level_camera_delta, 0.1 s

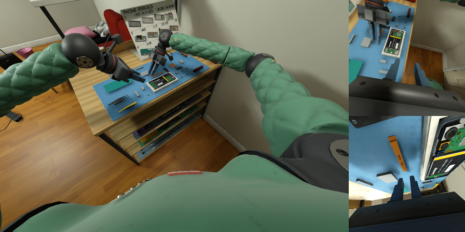R -147 464 638, -50 77 -41, 62 -1 -78, 18. L -152 331 424, 53 74 42, 62 0 -78, 38. Base. Camera 506, 0 83 55, 100 0 0

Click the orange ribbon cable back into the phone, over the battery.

R500510500500500500500 L500500500 B500500500
